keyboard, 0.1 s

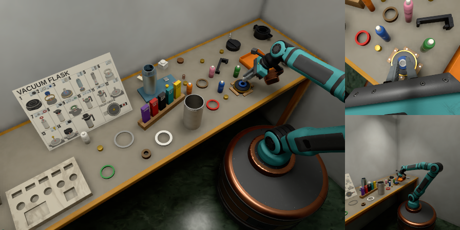R 382 938 938, -53 84 11, 20 0 98, 18. Camera 1017, 0 80 60, 100 -1 0

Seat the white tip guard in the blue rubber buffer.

> f1 x4
